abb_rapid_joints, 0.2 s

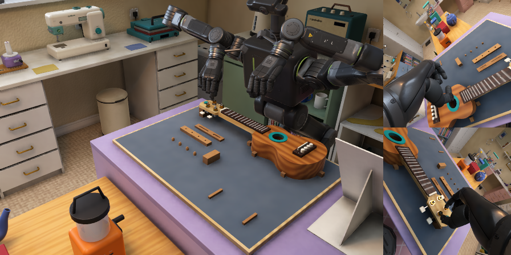R joints 132 32 -96 125 -96 69 -109, 400 -14 111, 0 0 -100, 88 47 0, 11, tips 15 29 124, 15 65 125, 6 43 74, -10 40 66, -21 39 60. L joints 150 60 -103 119 94 -85 59, 434 236 203, 0 0 -100, -100 0 0, 10, tips 17 -29 106, 17 -65 108, 6 -43 74, -10 -40 66, -21 -39 59. Torso joints 166. Base. Camera 1245 870 686, -55 -66 -51, -77 64 -1
T_ROB_R: MoveAbsJ [132.1,31.6,-95.7,125.2,-96.4,69.0,-109.2], vmax, fine, tool0;
T_ROB_R: g_MoveTo 10.6;
T_ROB_R: Set_thumb [14.7,28.6,124.2];
T_ROB_R: Set_index [15.4,64.9,125.4];
T_ROB_R: Set_middle [6.3,43.3,74.2];
T_ROB_R: Set_ring [-9.9,40.4,66.2];
T_ROB_R: Set_little [-21.1,38.9,59.5];
T_ROB_L: MoveAbsJ [150.1,59.9,-103.2,119.1,94.5,-84.9,58.5], vmax, fine, tool0;
T_ROB_L: g_MoveTo 10.1;
T_ROB_L: Set_thumb [17.3,-28.9,106.3];
T_ROB_L: Set_index [17.5,-64.6,108.0];
T_ROB_L: Set_middle [6.3,-43.4,74.2];
T_ROB_L: Set_ring [-9.9,-40.2,66.0];
T_ROB_L: Set_little [-21.1,-38.8,59.5];
Set_torso [165.8];
Set_base [0.0,0.0,0.0];

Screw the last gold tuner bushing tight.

T_ROB_R: MoveAbsJ [132.3,31.5,-97.2,126.3,-97.7,68.0,-107.6], vmax, fine, tool0;
T_ROB_R: g_MoveTo 10.2;
T_ROB_R: Set_thumb [14.6,28.8,124.1];
T_ROB_R: Set_index [15.7,65.2,125.5];
T_ROB_R: Set_middle [6.2,43.4,74.4];
T_ROB_R: Set_ring [-9.9,40.5,65.9];
T_ROB_R: Set_little [-21.3,39.4,59.1];
T_ROB_L: MoveAbsJ [150.2,59.9,-103.1,119.0,94.6,-85.0,58.5], vmax, fine, tool0;
T_ROB_L: Set_thumb [17.3,-29.0,106.3];
T_ROB_L: Set_index [17.2,-65.1,107.8];
T_ROB_L: Set_middle [6.3,-43.6,74.5];
T_ROB_L: Set_ring [-9.9,-40.2,66.2];
T_ROB_L: Set_little [-21.6,-38.8,59.5];
Set_base [0.2,0.0,0.0];
